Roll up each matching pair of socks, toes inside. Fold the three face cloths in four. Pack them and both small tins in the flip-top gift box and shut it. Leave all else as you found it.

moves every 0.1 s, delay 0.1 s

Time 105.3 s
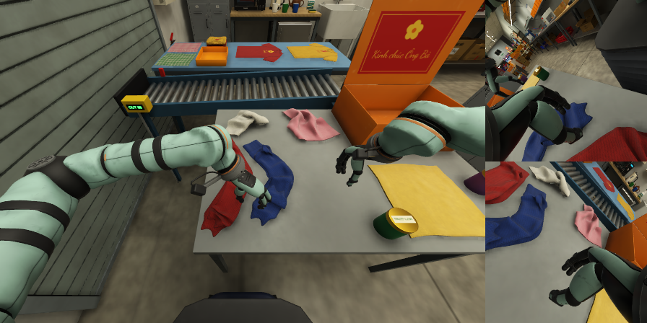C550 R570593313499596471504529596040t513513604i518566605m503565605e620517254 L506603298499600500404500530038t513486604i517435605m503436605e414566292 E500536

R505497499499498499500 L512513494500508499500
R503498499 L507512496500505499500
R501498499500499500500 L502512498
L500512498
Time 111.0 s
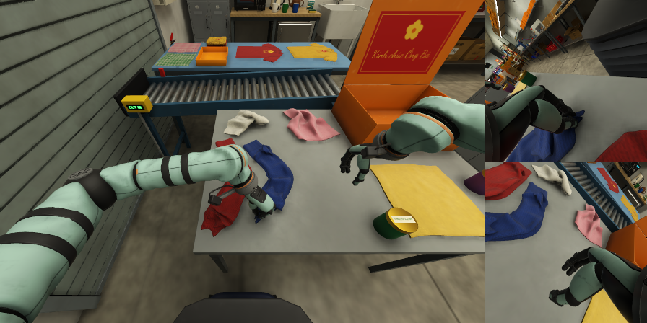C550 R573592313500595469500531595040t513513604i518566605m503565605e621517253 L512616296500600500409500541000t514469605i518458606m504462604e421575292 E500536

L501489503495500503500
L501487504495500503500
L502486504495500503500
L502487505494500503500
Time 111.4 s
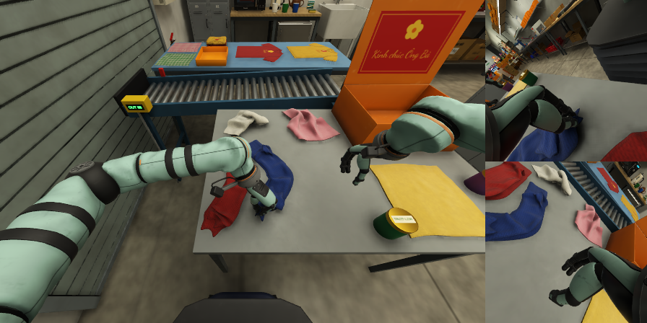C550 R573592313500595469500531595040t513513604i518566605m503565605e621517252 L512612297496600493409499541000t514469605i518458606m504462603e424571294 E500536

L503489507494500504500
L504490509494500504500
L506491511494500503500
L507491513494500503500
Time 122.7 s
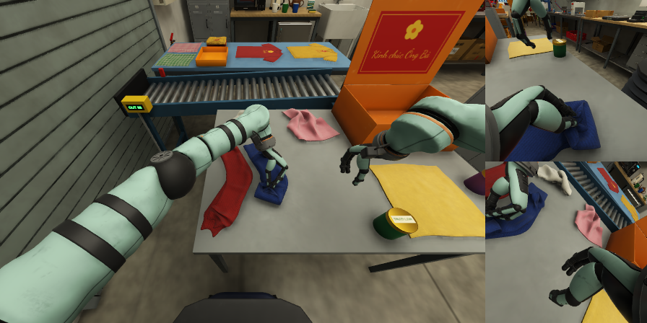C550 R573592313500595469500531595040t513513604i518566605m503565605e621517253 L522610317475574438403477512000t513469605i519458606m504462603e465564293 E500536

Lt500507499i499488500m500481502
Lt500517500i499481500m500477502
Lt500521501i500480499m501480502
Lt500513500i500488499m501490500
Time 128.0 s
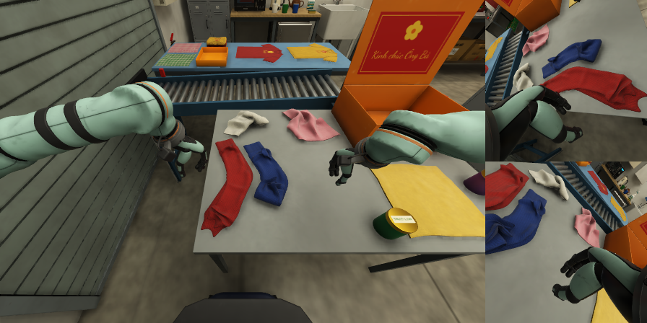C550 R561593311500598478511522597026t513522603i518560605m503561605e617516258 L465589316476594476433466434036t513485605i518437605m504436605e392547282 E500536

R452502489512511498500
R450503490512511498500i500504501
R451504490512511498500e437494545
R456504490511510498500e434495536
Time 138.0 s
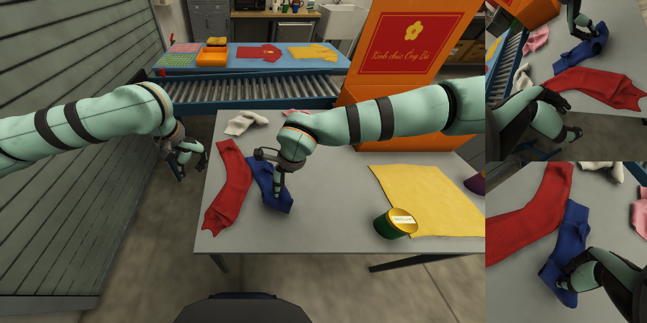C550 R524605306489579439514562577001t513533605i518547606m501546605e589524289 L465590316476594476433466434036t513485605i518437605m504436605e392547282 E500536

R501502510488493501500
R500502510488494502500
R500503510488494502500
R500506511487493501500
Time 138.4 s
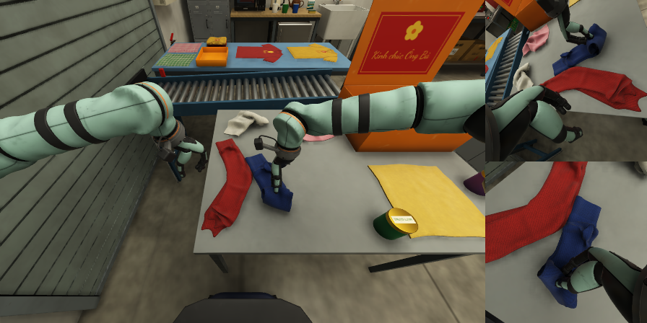C550 R524606311494566425505575566000t514533605i518547606m501546605e585529292 L465590316476594476433466434036t513485605i518437605m504436605e392547282 E500536

R499509511487493500500
R498509510488494500500
R498508508490495500500
R499504504494497500500
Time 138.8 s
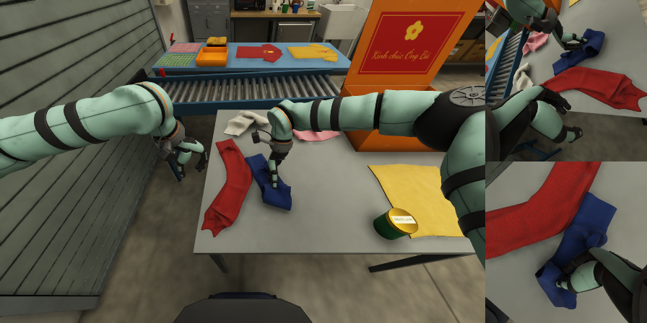C550 R524609316502550413498587550000t514533605i518547606m501545604e575536296 L465590316476594476433466434036t513485605i518437605m504436605e392547281 E500536

hold
hold
hold
R500499499
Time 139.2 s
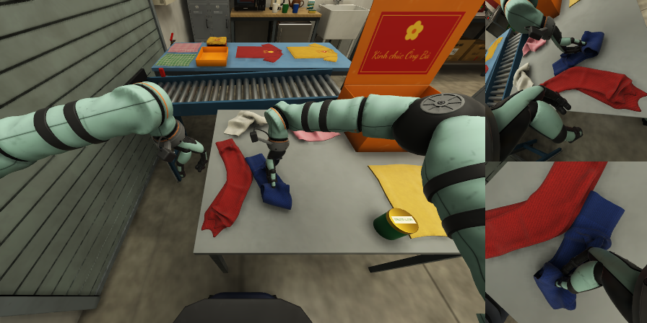C550 R523610317504545411497589545000t514533605i518547606m501545604e571538297 L465589315476594476433466434036t513485605i518437605m504436605e392547281 E500536

R500499499
hold
hold
hold
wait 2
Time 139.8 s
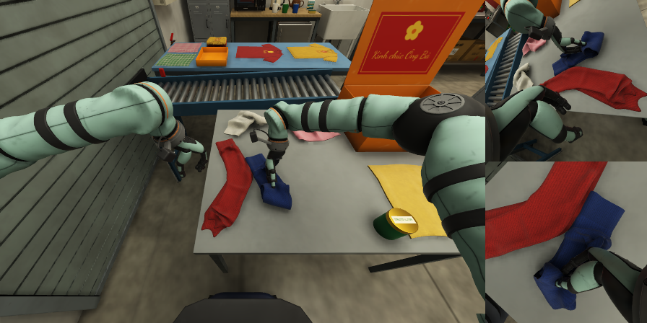C550 R523610317504545411497589545000t514533605i518547606m501545604e571538298 L465590315476594476433466434036t513485605i518437605m504436605e392547281 E500536

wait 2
R501498498501501500500t504535479i498476487m503490495
Rt501517492i499489495m503497498
R501497498502502500500t499496499i500504499m502506500
R501497498502502500500t499490500i500508500m501510501
R500497498502502500500t498489500i500508500m501510501
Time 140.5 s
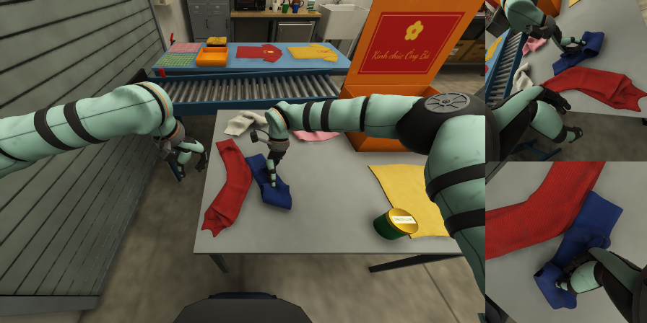C550 R523610317503546411498589546002t514532605i518548606m502547605e573538297 L465590315476594476433466434036t513485605i518437605m504436605e392547281 E500536

R500497498502502500500t499491500i500506500m501506501
R501497498502502500500t500497500i500502500m501501500
hold
Rt500501500i500499500
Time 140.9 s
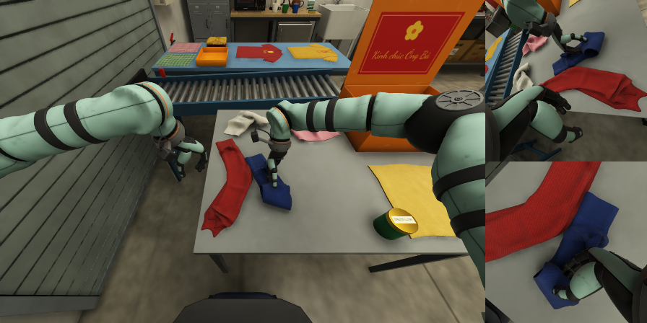C550 R523609316500549413500587549023t513521605i518557605m504557606e575537297 L465590315476594476433466434036t513485605i518437605m504436605e392547281 E500536

Rt500501500
Rt500501500
hold
R500498499
R500497501501501500500
R501496504502502500500
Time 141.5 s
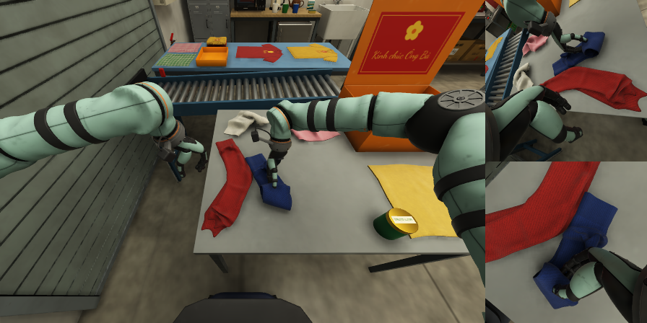C550 R523609316500549413500587549021t513523605i518556605m504556605e575537297 L465590315476594476433466434036t513485605i518437605m504436605e392547281 E500536

R501495506503503500500
R501494508504504500500
R501494508504504500500
R501493507504503500500
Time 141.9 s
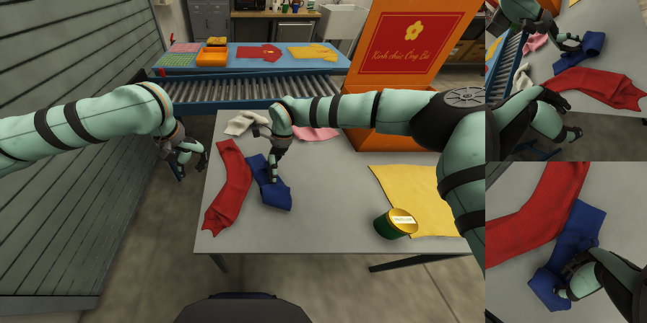C550 R523608320496553415502585553020t513523605i518556605m504556605e575536296 L465590315476594476433466434036t513485605i518437605m504436605e392547281 E500536

R501492507505503500500
R501491507506504500500
R501490507506504499500
R501489506507503499500
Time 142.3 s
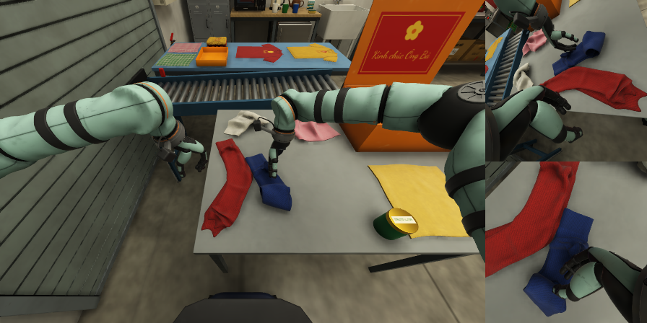C550 R523605324491560420506580560020t513523605i518556605m504556605e577533296 L465590315476594476433466434036t513485605i518437605m504436605e392547281 E500536

R501490505506503499500
R501492504505502499500
R500495502503501500500
hold
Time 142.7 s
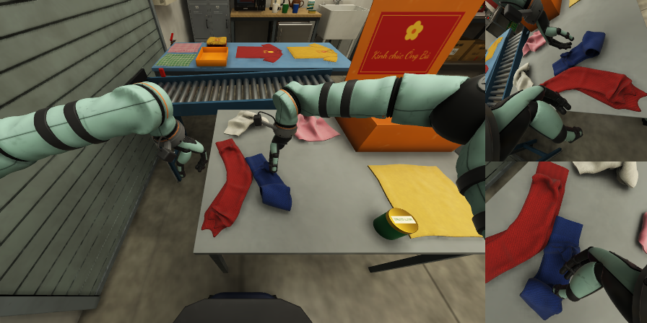C550 R524602327489566426509575565020t513523605i518556605m504556605e578530295 L465590316476594476433466434036t513485605i518437605m504436605e392547281 E500536

hold
R511496497503499500500 L510499496502497499500
R522493495506498499500 L520499493504494498500
R531490494507497499500 L528499490506493497500
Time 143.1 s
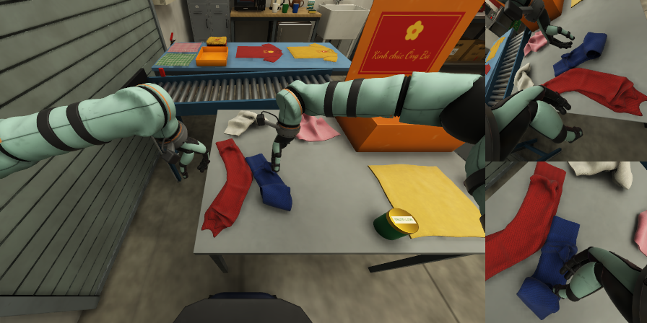C550 R527601326490569428509572568020t513523605i518556605m504556605e580529293 L468590315478595477435468431036t513485605i518437605m504436605e393547282 E500536

R536489494508497499500 L533499489506491496500
R539489495509496500500 L536499488506490495500
R541488494510496499500 L538500487507489495500
R541488493510496499500e529487475 L539500487508489495500
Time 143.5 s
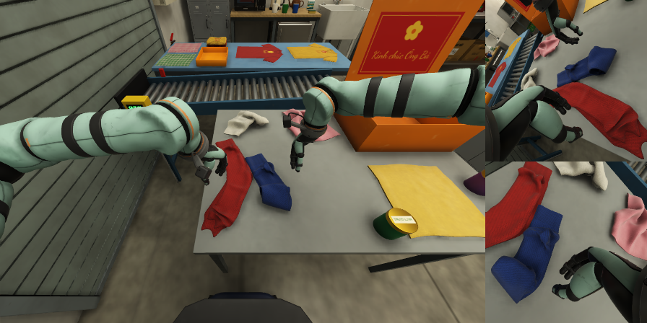C550 R543597325494578438506563578020t513523605i518556605m504556605e594524286 L482590311486598483444478420036t513485605i518437605m504436605e400547287 E500536

R541488493510496499500e529490473 L539500488508489495500
R539488493509497499500 L537500489508489495500
R535490492509497499500 L535500490507490495500
R530492493508497499500 L531501492507491495500e534504511
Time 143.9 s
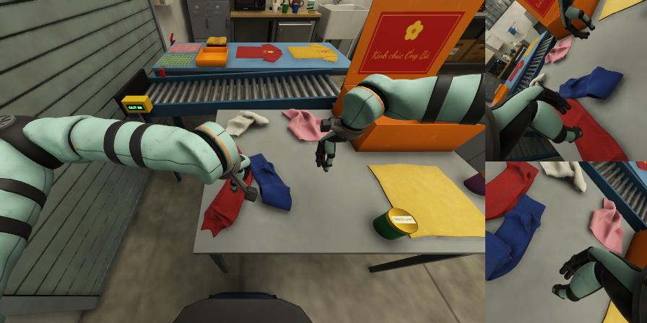C550 R560593323497587450502550587020t513523605i518556605m504556605e608519273 L499591306495600493457492410036t513485605i518437605m504436605e415545295 E500536

R525493493507498499500 L528502494507492496500
R519495492506499499500 L525504496507493497500
R516495490505500499500 L523506497507494497500
R515495488505500500500 L521509497506494497500
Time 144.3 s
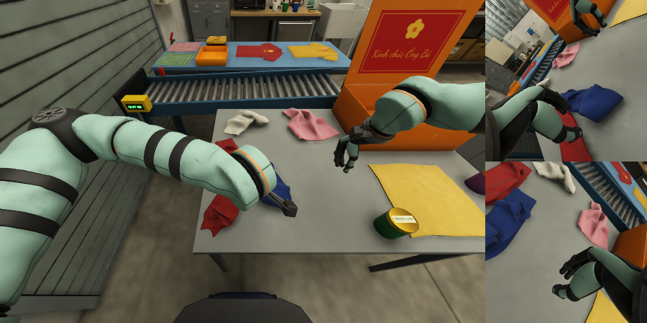C550 R570591320499591459500541591020t513523605i518556605m504556605e617519261 L511592305500600502467502406036t513485605i518437605m504436605e430545299 E500536

R513496487505500500500 L520511497507495497500
R511497488504500500500 L519513498507495498500
R510497489503500500500 L516514498506495498500
R507497492502500499500 L511513498505497499500
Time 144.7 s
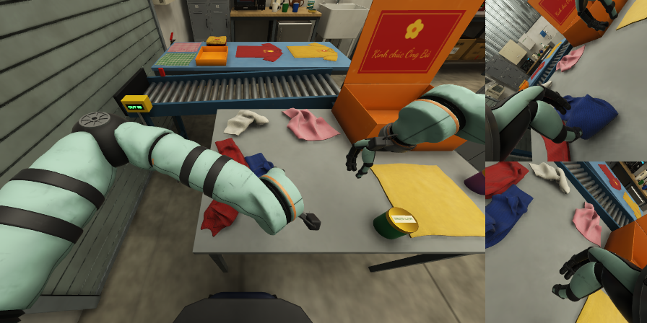C550 R577590315499594467500533594020t513523605i518556605m504556605e622521252 L521598304503599513477513404036t513485605i518437605m504436605e442548300 E500536

R503497494502500499500 L506512498504498499500
L502511499
R499498498 L500511499501500499500
L499511499501500500500
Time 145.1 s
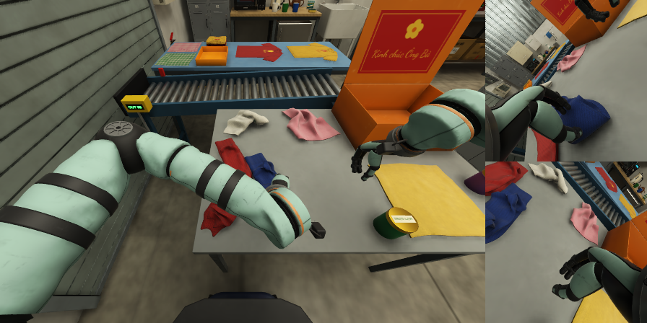C550 R578590313500595469500531595020t513523605i518556605m504556605e624521248 L524604304503598517479518404036t513485605i518437605m504436605e448552299 E500536

L499510499502500500500
L499510499
L499510499501500499500
L499509499
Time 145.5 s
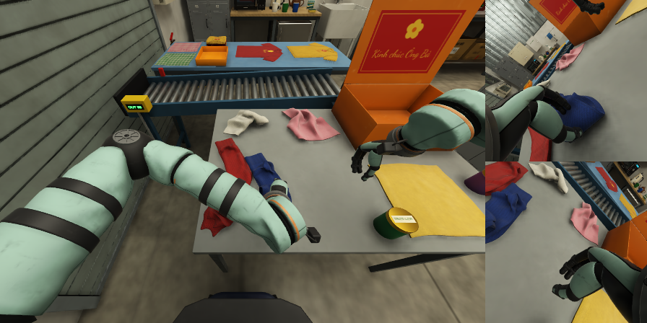C550 R578590313500595469500531595020t513523605i518556605m504556605e624521248 L524610304504598519479520404036t513485605i518437605m504436605e448556299 E500536

L499507499
L499506500501500500500
L499505499m499500501
hold
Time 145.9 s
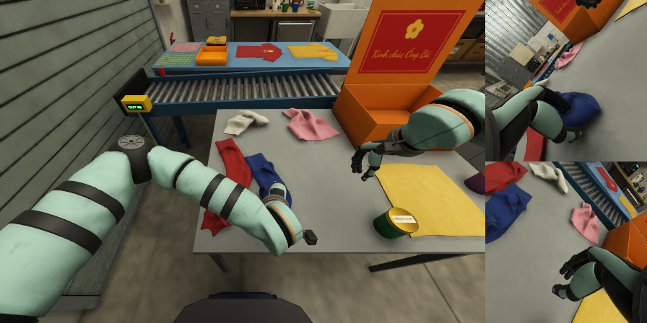C550 R578590313500595469500531595020t513523605i518556605m504556605e624521248 L524613305504598520480521404036t513485605i518437605m504436605e449559298 E500536

hold
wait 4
R498498500 Lm501501500
hold
R499498499
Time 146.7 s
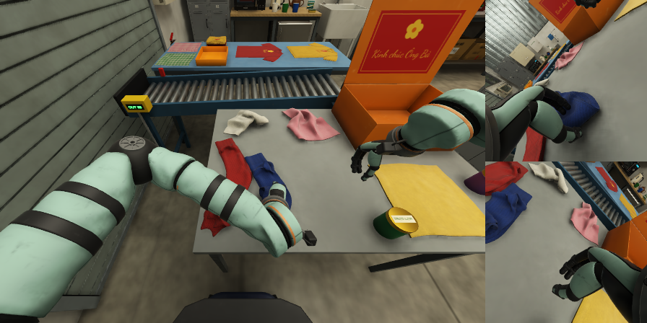C550 R578590313500595469500531595020t513523605i518556605m504556605e624521248 L524614305504598521480521404036t513485605i517436605m503436605e449559298 E500536

Li501500501
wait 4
Li500501499
hold
L500500499m499501500
hold
Li499500500
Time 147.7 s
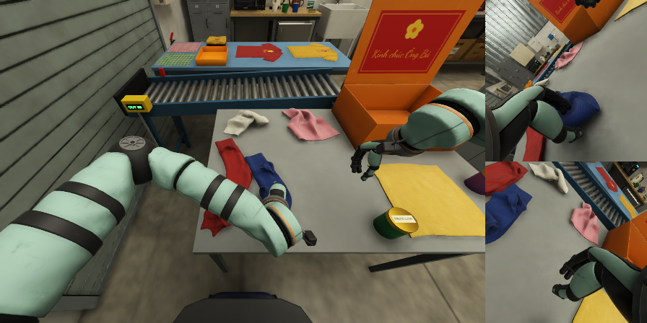C550 R578589313500595469500531595020t513523605i518556605m504556605e624521248 L524614305504598521480521404035t513485605i518437605m503437605e449559298 E500536

Lt500499500i499501500m500501501
Lt500495500i500504500m500505500
hold
Lt499495500i500504500m501505500
Lt499495500i500504500m501505500
L499499498t500495500i500505500m500505500
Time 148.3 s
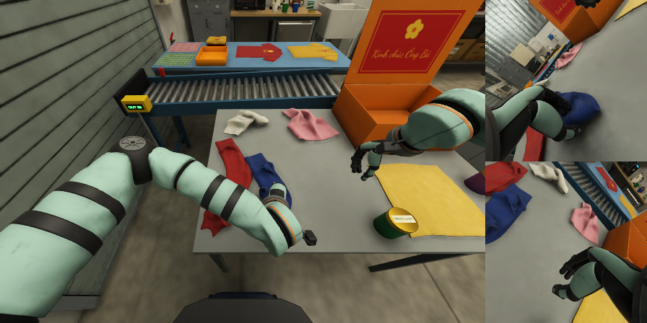C550 R578589313500595469500531595020t513523605i518556605m504556605e624521248 L524614305504598521480521404028t513480605i518440605m503440605e449559298 E500536

Lt500495500i500505500m500505500
Lt500495500i500505500m500505500
Lt500495500i500505500m500505500
Lt500495500i500506500m500505500
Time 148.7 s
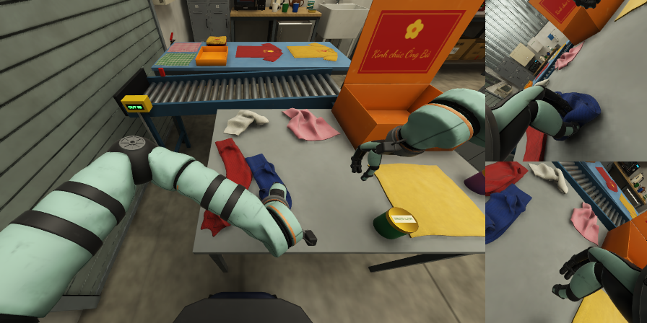C550 R578589313500595469500531595020t513523605i518556605m504556605e624521248 L524613305504598521480521404019t513475605i518444606m503443605e449559298 E500536

Lt500494500i500506500m500506500
Lt500494499i500507499m500501499
Lt500493499i500508499m500500499
L499500498t500492499i500508499
